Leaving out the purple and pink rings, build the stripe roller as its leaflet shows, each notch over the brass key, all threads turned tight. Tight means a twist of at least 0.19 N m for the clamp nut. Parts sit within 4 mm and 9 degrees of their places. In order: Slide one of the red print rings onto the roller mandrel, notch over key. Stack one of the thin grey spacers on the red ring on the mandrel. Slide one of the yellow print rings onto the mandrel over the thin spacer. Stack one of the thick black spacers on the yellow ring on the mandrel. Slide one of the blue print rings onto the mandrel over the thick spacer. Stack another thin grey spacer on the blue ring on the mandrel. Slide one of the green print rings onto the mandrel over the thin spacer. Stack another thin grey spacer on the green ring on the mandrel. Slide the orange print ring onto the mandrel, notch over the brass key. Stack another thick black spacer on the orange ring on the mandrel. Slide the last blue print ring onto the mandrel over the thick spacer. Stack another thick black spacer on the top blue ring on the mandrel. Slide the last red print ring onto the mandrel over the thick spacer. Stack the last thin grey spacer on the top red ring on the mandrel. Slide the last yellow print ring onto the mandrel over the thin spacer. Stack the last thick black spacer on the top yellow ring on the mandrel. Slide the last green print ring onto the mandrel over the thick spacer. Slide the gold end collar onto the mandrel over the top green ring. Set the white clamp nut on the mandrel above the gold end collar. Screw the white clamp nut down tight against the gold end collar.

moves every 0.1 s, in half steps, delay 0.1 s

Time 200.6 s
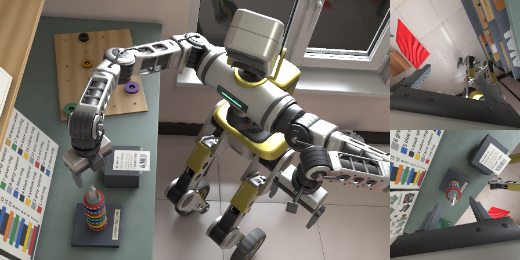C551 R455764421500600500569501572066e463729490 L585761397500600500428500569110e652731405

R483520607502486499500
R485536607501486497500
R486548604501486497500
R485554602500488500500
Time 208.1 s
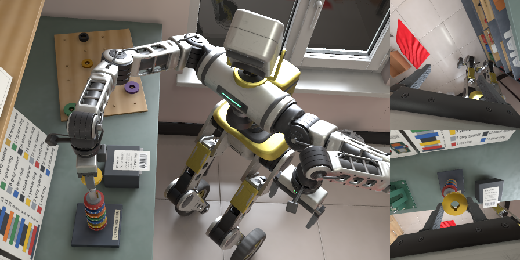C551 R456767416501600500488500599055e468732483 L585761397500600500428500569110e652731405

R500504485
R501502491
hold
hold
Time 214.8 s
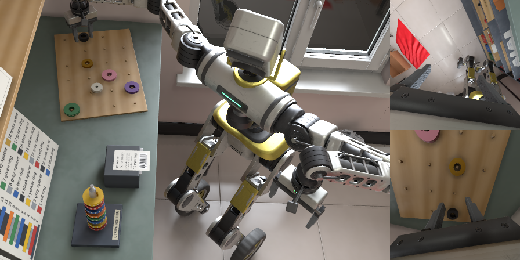C551 R418812605500600500417500445049e490757599 L585761397500600500428500569110e652731405

R487514556503482501500e475506487
R490510537501488502500
R493506525500492500500
R495504513
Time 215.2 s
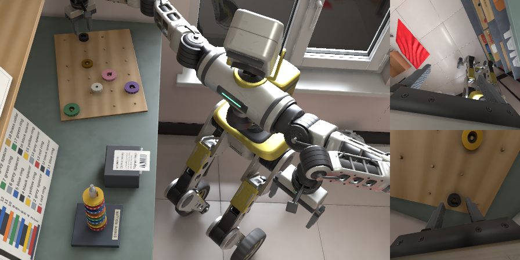C551 R415816618500600500425500434049e484758597 L585761397500600500428500569110e652731405

R497502508500498500500
hold
hold
hold
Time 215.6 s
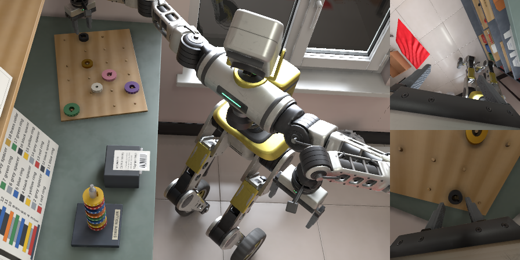C551 R415816620500600500427500432049e483758596 L585761397500600500428500569110e652731405

R500518500
R498534501503498501500
R498540501
R497538499
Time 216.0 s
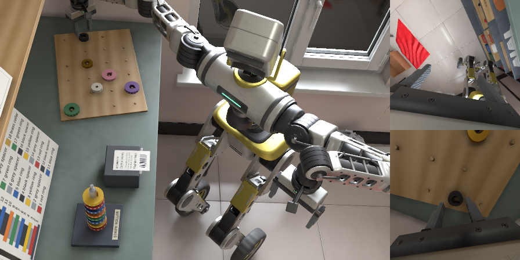C551 R415821620500600501427501431049e482759595 L585761397500600500428500569110e652731406

R500530500
R500518500
R500508500
R500502500
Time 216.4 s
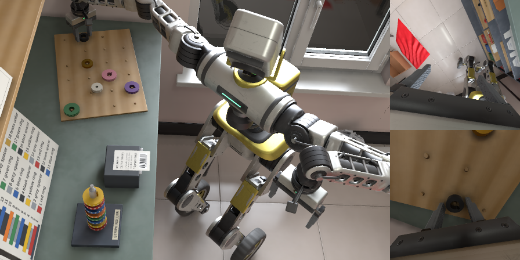C551 R415826620500600501427501431049e482759595 L585761397500600500428500569110e652731405

hold
R501500502500500500460
R500500500500500500460
R500500500500500500461
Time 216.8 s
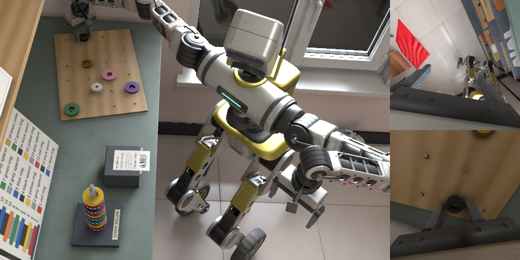C551 R415827620500600501427500431039e481760595 L585761397500600500428500569110e652731405

hold
hold
hold
R501476497
R502452490500504500500
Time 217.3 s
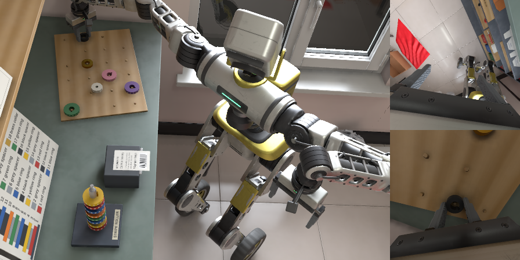C551 R415826620500600501427500431039e482759595 L585761397500600500428500569110e652731405

R508440464500514500500e525494518
R512440436500526500500
R515450418498534501500
R520464409497538499500
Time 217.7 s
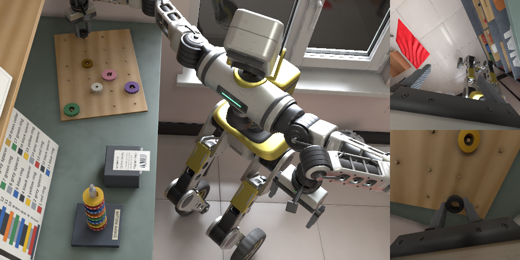C551 R416815613499600501421500439039e487758598 L585761397500600500428500569110e652731405

R520474404497540499500
R520476404500540500500e513506505
R518478405500538500500
R518478405497538499500
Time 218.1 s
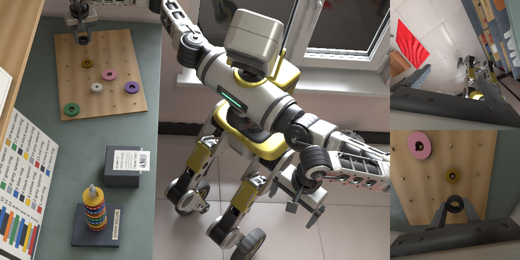C551 R420808594499600501407500464039e492757600 L585761397500600500428500569110e652731405

R518478405497540499500
R520476404497540499500e487500495
R518478405500540500500e478506490
R518476405500540500500
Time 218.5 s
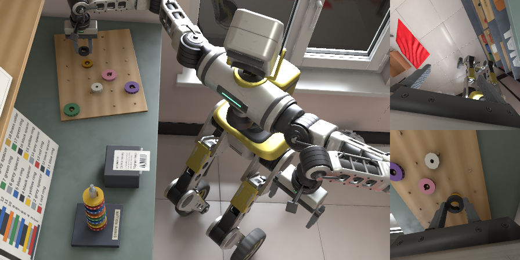C551 R424803573500600501400500491039e491757600 L585761397500600500428500569110e652731405

R518476405498540501500
R519478407497538499500
R519476407499538498500
R518476405500540500500
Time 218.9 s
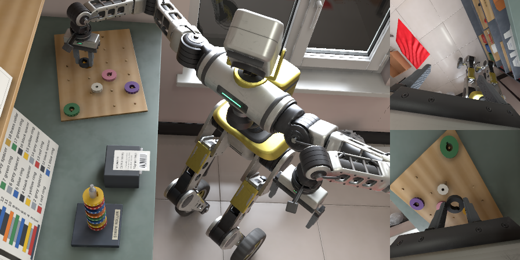C551 R428798553499600501402499520039e484757597 L585761397500600500428500569110e652731405

R518476405498540501500
R519478407498540501500
R519478407500540500500
R519476407500540500500
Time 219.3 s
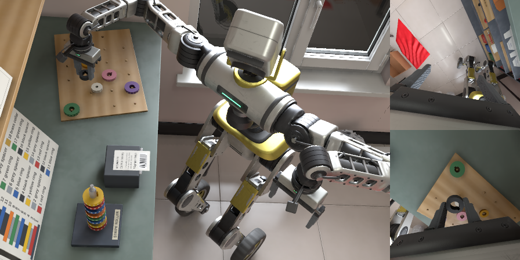C551 R432793533499600501412499547039e474754590 L585761397500600500428500569110e652731405

R519476407500540500500
R518476405498540501500
R518476405498538501500
R519476407499538498500
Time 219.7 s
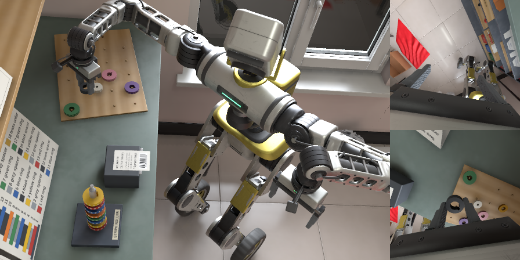C551 R436788513499600501429499570039e462751578 L585761397500600500428500569110e652731405

R519476407500540500500e458476427
R519478407498540501500e463472424
R518476405498540501500e468472420
R519476407500540500500
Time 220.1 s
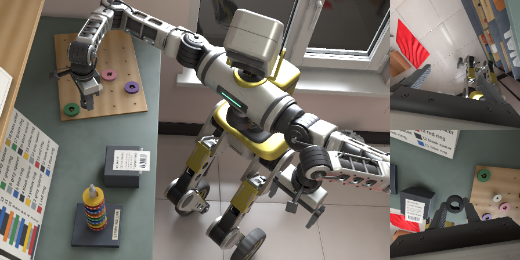C551 R440783493499600501451499587039e453746562 L585761397500600500428500569110e652731405

R519476407500540500500
R519476407498538501500
R518476405498538501500
R518476405498538501500
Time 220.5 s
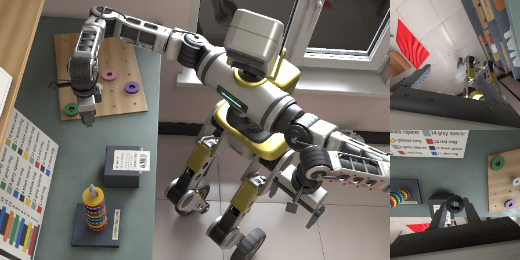C551 R444778473500600501478499598039e448741543 L585761397500600500428500569110e652731405

R519476407500540500500
R519476407500540500500
R519478407498538501500
R519478407498538501500
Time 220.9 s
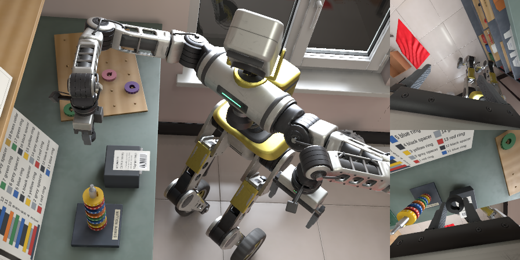C551 R449772451500600501510499599039e449735518 L585761397500600500428500569110e652731405

R520478404498538501500
R520480400501538502500
R519486403501536502500
R518492410498530501500
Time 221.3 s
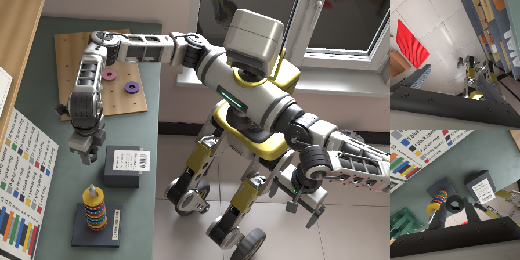C551 R453768433500600501535499594039e455732502 L585761397500600500428500569110e652731405

R514500426498522501500
R510506443498514501500
R506508463498508501500
R503506477
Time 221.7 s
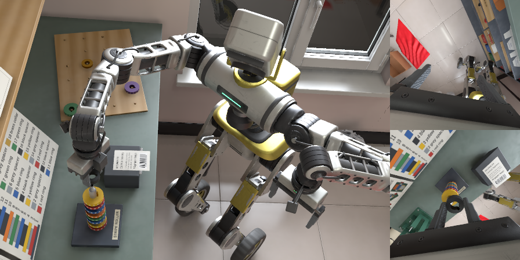C551 R456768415500600501551499586039e468731484 L585761397500600500428500569110e652731405

R501502487500502500500
R502502490
hold
R499500498
